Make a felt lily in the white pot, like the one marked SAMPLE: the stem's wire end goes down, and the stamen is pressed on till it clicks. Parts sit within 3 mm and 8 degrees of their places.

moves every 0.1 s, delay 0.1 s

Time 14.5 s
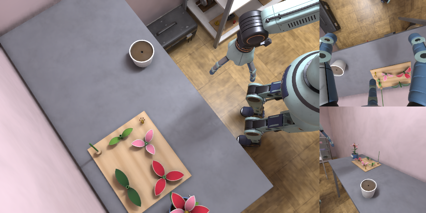C573 R574764366500600500480500402142t500418647i571541647m429541647e651664374

hold
B502500503
B506499511
B513497522
B520496532
B526495542
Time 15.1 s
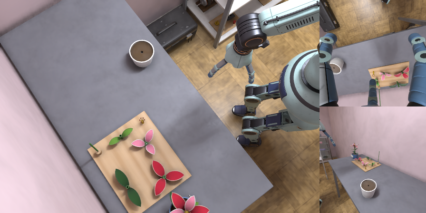C573 R570764363500600501486501401142t500418647i571541647m429541647e646664375

B531494551
B535494559
B540493566
B542493570
B545493575
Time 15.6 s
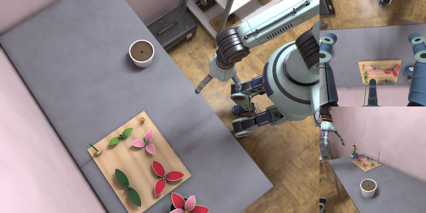C573 R553764347500600501512501401142t500418647i571541647m429541647e627664379

B547493578
B547493577
B547493577
B545493574
B542493571
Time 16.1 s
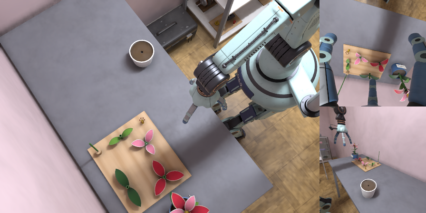C573 R541764326500600501538501408142t500418647i571541647m429541647e601664376

B539494565
B536494560
B531494552
B526495544
B520496534
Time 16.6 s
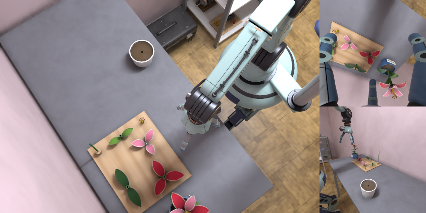C573 R535764308500600501557501418142t500418647i571541647m429541647e584664369

B514497524
B508498513
hold
hold
hold
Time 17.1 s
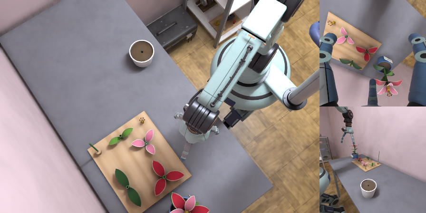C573 R535764304500600501561501421142t500418647i571541647m429541647e580664367

hold
hold
hold
hold
R494501500t500504500i496498500m504498500
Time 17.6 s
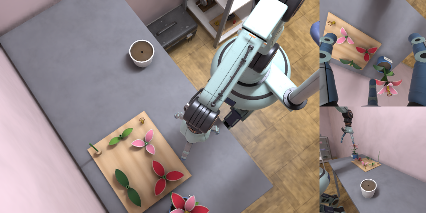C573 R535764304500600501561500421142t500418647i571541647m429541647e580664367

R485502500500499500500t500512500i490494500m510494500
R472505499500497500500i490494500m510494500
R460507498500494500500t500510499i491495499m509495499
R452508498500492500500t500507500i491495500m509495500
R449509498500491501500t500505500i490495500m510495500
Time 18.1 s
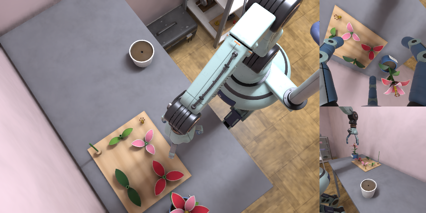C573 R518767303501600501567500426117t500433647i557533647m443533647e572667359

R446509499500491501500t500505500i490494500m510494500
R446509499500491501500t500506500i490494500m510494500
R446509498500491501500t500507500i490494500m510494500
R446509498500491501500t500508500i490494500m510494500
R446509498499491502500t500509500i490494500m510494500
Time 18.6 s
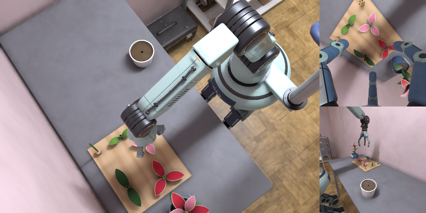C573 R489771302501600501579499439088t500442647i542525647m458525647e553676348

R446509498499491502500t500509500i490494500m510494500
R448509498500491501500t500509500i489494500m511494500
R448509498500491501500t500510500i490494500m510494500
R449509498500491501500t500512500i495497500m505497500
R452508498500492501500t500512500i496498500m504498500
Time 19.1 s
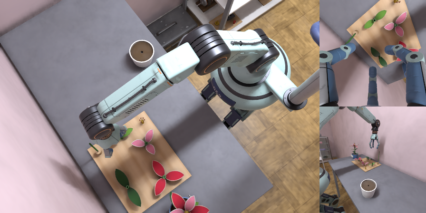C573 R460776300501600501588499453056t500458647i529516647m471516647e532692341

R460506499499494501500i499499500m501499500
R469505499499496501500t500506498i489494496m511494496
R481503499500498501500t500505500i499500500m501500500
R489502499500499501500t500507498i492495497m508495497
Rt500502501i504502502m496502502
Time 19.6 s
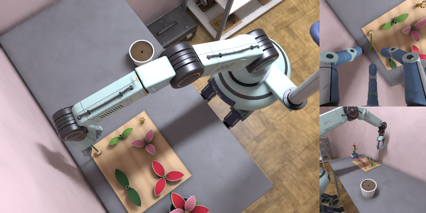C573 R445778300501600500591500460040t500469646i523513646m477513646e521706339

R498500500i504502501m496502501
hold
hold
hold
hold
R501507499t500505500i496498500m504498500
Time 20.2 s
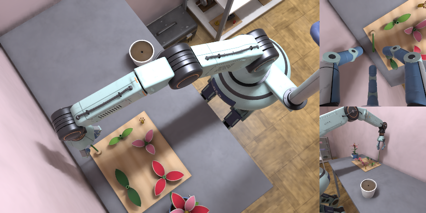C573 R444779300500600500591500460046t500469647i527515646m473515646e521706339

R501516499
R501526499t500505500i496498500m504498500
R501530499t500505500i496498500m504498500
R500525499t500505500i496498500m504498500
R500515500t500505500i496498500m504498500
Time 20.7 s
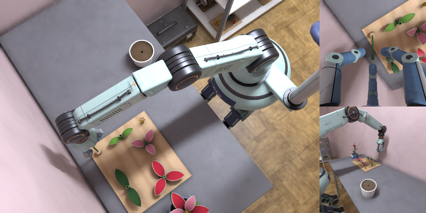C573 R445790299500600500591500460034t500476647i522513647m478513647e520709338

Rt500505500i496497500m504497500
R500502501t500505500i496497500m504497500
R500500500t500505500i496497500m504497500
Rt500505500i496498500m504498500
Rt500505500i496498500m504498500
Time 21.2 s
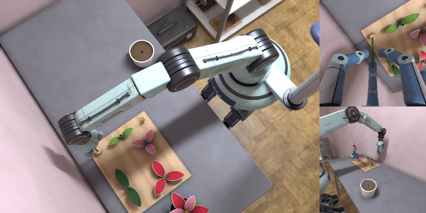C573 R445793299500600500591500460020t500484647i516509647m484509647e520709338

Rt500505500i496498500m505498500
Rt500505500i496498500m504498500
Rt500505500i495498500m505497500
Rt500505500i495497500m505497500
Rt500505500i495497500m505497500
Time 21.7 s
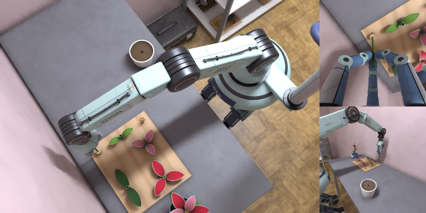C573 R445792299500600500591500460006t500492647i511506647m490506647e520709338

Ri495497500m505497500
Rt500504497i495497496m505497496
Rt500508494i489493492m512493492
Rt500513491i483490487m517490487
Rt500512493i484491489m516491489
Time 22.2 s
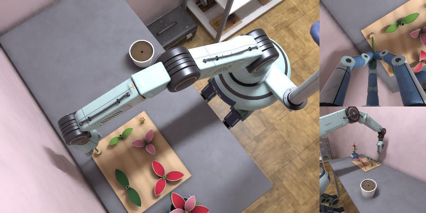C573 R445793299500600500591500460000t500494646i508504646m492504646e520709338

R500496500
R500490500i484492490
R500481500m516492490
R500475501
R501471504
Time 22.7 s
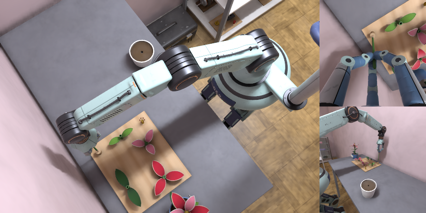C573 R445785300500600500591500460000t500495646i508504646m492504646e521707339

R504471509500501500500
R509476521500503500500
R514481534500506500500
R518486543500508500500
R520490549501509500500
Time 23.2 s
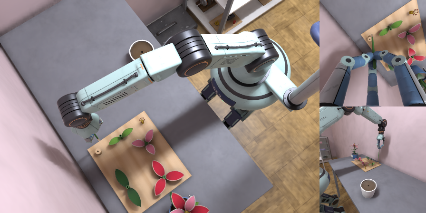C573 R451773314499600499588500452000t500495646i508504646m492504646e529693347

R521493551501510499500
R521496551500510499500
R521498552501510499500
R521498552501510499500
R521499551501511500500
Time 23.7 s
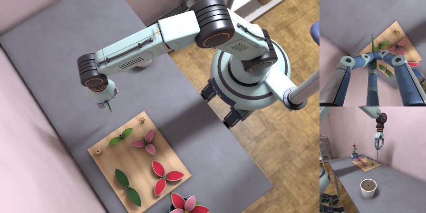C573 R462771342500600500577500436000t500495646i508504646m492504646e542679360

R521499552501511500500
R521500552501510499500
R521500552500510499500
R521500551500510500500i483493490m516493490
R521499551501510500500
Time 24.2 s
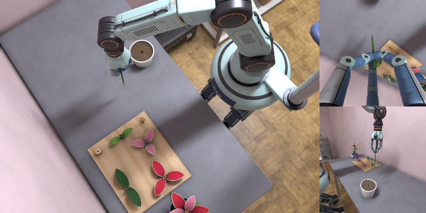C573 R476771373499600499561500421000t500495646i508505646m492504646e553672369

R520499551501510499500
R520500551501510499500
R520500550501509500500
R519500547501509500500
R516500538501507499500
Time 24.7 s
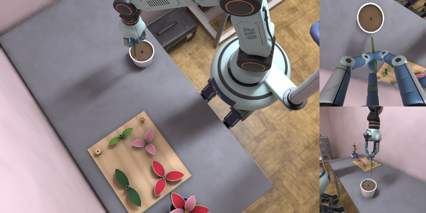C573 R486771398499600499547500412000t500495646i508505646m492504646e559669375

R512500529501504499500
R507500520
R504500512
R502500505
R500500502501500500500
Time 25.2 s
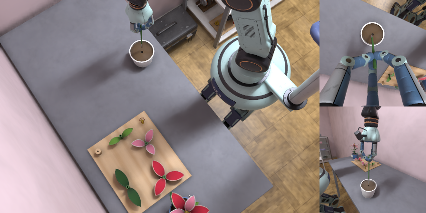C573 R490771408500600500544500410000t500495646i508505646m492504646e560669377

Rt500510494i483492489m517493489
hold
hold
R499504496
R499508492
